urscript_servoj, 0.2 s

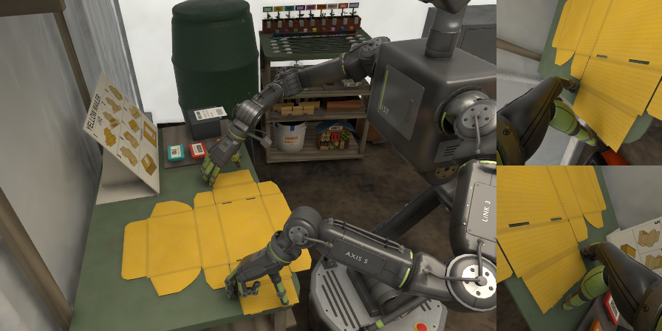R joints 56 41 -65 99 41 -72 21, 540 -192 799, 2 -28 -96, 88 46 -11, 96, tips 15 -12 123, 21 108 123, 4 107 125, -13 107 122, -28 104 102. L joints 43 47 -46 99 43 -71 5, 540 273 800, 3 28 -96, -88 47 11, 96, tips 15 12 123, 24 -106 124, 6 -106 125, -10 -40 66, -21 -39 59. Torso joints 362. Base. Camera 639 728 1504, -15 -79 -59, -98 22 -3
servoj([0.9734, 0.7224, -1.1300, 1.7359, 0.7114, -1.2536, 0.3635]) # right
rq_move(0) # right
set_thumb([0.015, -0.012, 0.123]) # right
set_index([0.021, 0.108, 0.123]) # right
set_middle([0.004, 0.107, 0.125]) # right
set_ring([-0.013, 0.107, 0.122]) # right
set_little([-0.028, 0.104, 0.102]) # right
servoj([0.7532, 0.8150, -0.7971, 1.7199, 0.7521, -1.2383, 0.0799]) # left
rq_move(0) # left
set_thumb([0.015, 0.012, 0.123]) # left
set_index([0.024, -0.106, 0.124]) # left
set_middle([0.006, -0.106, 0.125]) # left
set_ring([-0.010, -0.040, 0.066]) # left
set_little([-0.021, -0.039, 0.059]) # left
set_torso([0.362])
set_base([0.000, 0.000, 0.0000])

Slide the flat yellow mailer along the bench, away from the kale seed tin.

servoj([0.9350, 0.7719, -1.1307, 1.8530, 0.6955, -1.2970, 0.4175]) # right
set_index([0.022, 0.103, 0.125]) # right
set_middle([0.004, 0.106, 0.125]) # right
servoj([0.6938, 0.8763, -0.7888, 1.8352, 0.7505, -1.2642, 0.1343]) # left
set_index([0.025, -0.097, 0.127]) # left
set_base([0.000, 0.000, 0.0001])
